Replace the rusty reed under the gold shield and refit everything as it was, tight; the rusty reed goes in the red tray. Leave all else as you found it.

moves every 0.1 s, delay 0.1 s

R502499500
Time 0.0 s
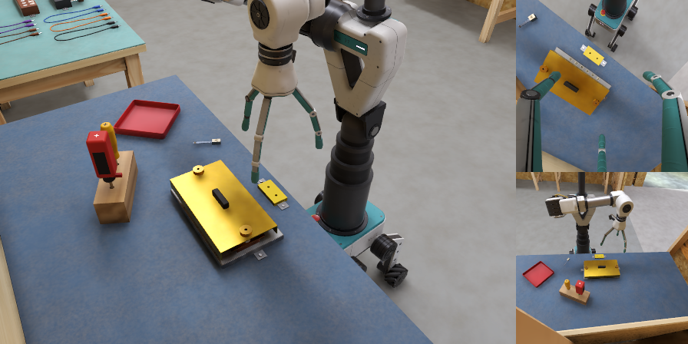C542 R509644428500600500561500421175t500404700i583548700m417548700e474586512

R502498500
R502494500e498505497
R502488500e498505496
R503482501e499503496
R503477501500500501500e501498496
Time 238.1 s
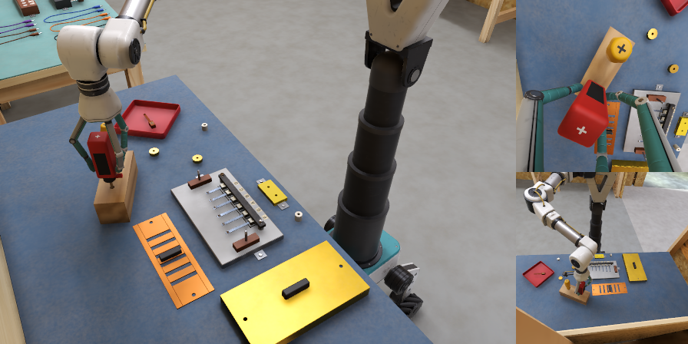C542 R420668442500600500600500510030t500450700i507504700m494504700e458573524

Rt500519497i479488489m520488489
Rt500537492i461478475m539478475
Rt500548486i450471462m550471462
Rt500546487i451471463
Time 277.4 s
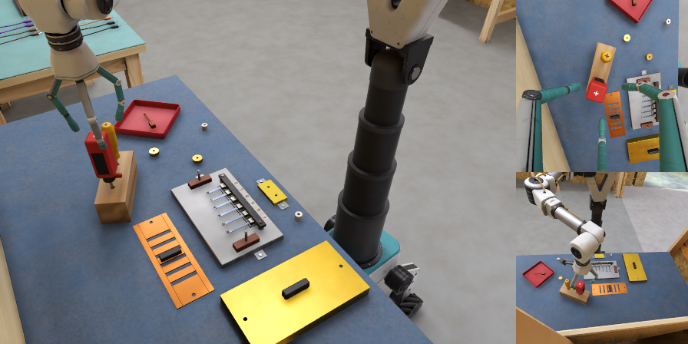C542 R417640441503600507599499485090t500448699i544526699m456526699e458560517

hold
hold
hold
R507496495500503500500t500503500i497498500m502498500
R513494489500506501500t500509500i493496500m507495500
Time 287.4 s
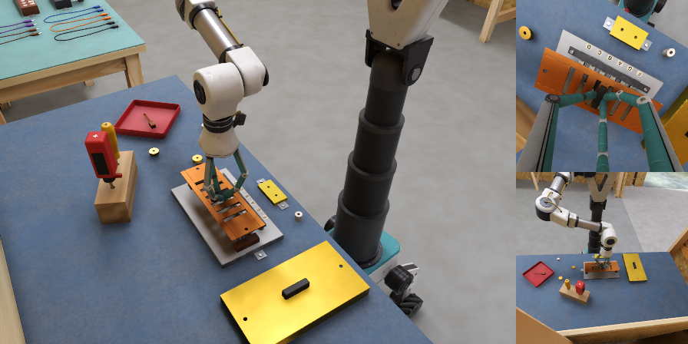C542 R480682433497600502547503412008t500482699i508503698m498504699e461582517

hold
R502501501
R502502500
R502503500
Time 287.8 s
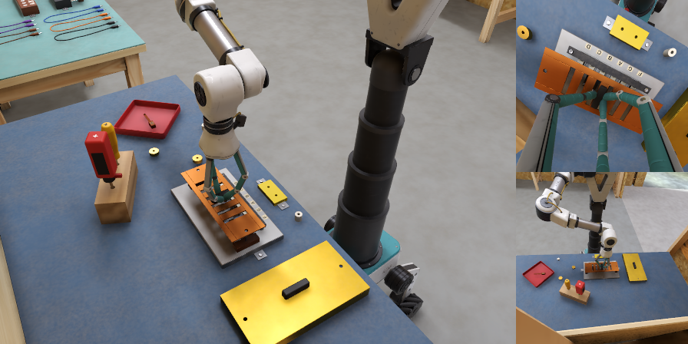C542 R480684433497600502547503412008t500482699i508503698m498504699e461583517

R501504500
R501504500i495490497m506486495
R501504500
R502504500500500500500
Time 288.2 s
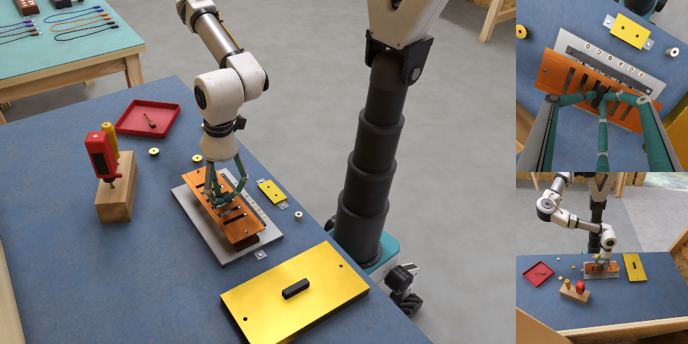C542 R480685433497600502547503412008t500482699i508503698m498504699e462584516

R502504500
R501505500
R501505500
R501505500
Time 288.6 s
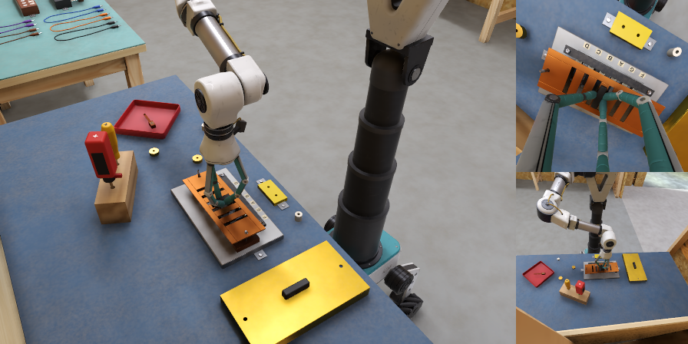C542 R480688433497600502547503412008t500482699i508503698m498504699e462585516

R502505500
R502504500
R502504500
R502503500
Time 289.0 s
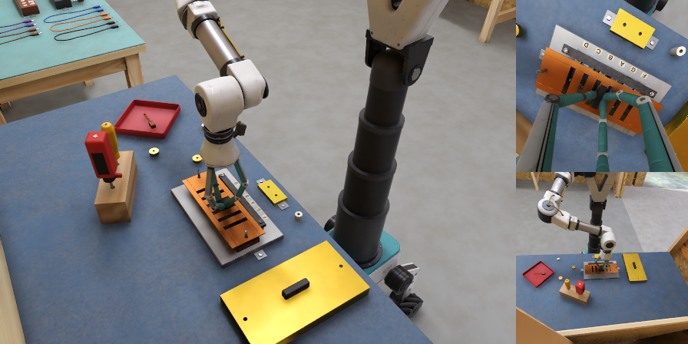C542 R480690433497600502547503412008t500482699i508503698m498504699e462586516

R502502500
R501501500
R501500500
hold
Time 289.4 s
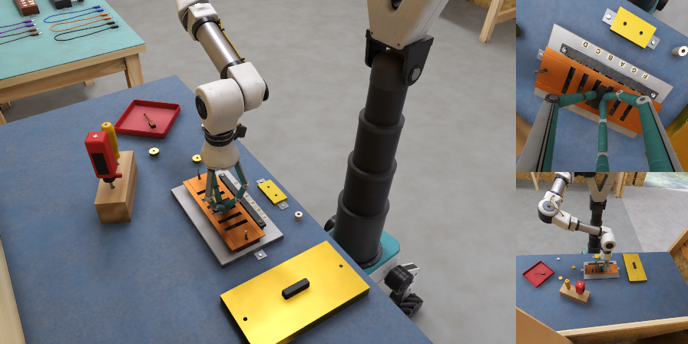C542 R480691433497600502547503412008t500482699i508503698m498504699e463587516

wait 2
Rt500509497i497495498m503493498
Rt500501500i500500501m500500501
R502497500t500499500i501500500m499500500
R501496500t500499500i502500500m499500500
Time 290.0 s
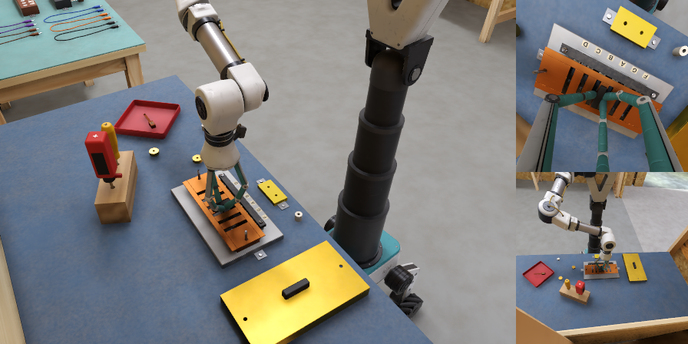C542 R480691433497600502547503412010t500481700i508504698m497505700e463587516

R501495500t500499499i502501499m498500499
R501491500t500498500i503501500m497501500
R502482500t500493500i508505501m488505500
R501474503t500495500i508505501m484507500
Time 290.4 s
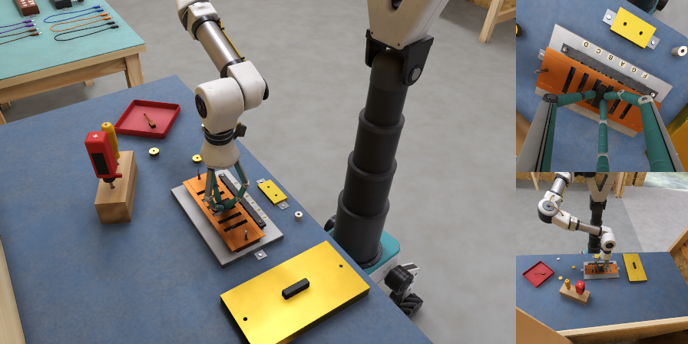C542 R480690433497600502547503412014t500479699i511505698m495506699e462587516

R497470520500500499500t500499500i506504501m489505500e490481524
R491473542t500503500e487480544
R486479563t500503500i501501500m499500500e486480566
R484487576t500502500m500499500e490485578
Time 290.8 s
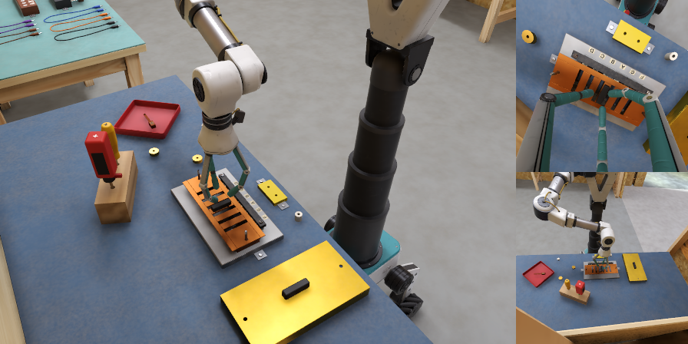C542 R478681440498600502547502412033t500476699i519510699m481512699e459580528

R483493582499500499500e496487585
R483498583
R484502584
R484504583
